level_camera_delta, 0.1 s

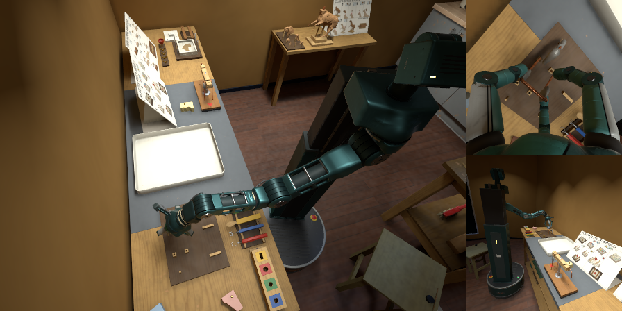R -171 922 309, -27 94 20, 82 12 56, 57, tips 0 -41 152, 23 13 149, -37 21 152. Base. Camera 1863, 5 82 57, 100 -6 0

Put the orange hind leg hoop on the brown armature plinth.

R500500500500500500483t500513498i497499500m516491497 B500500500
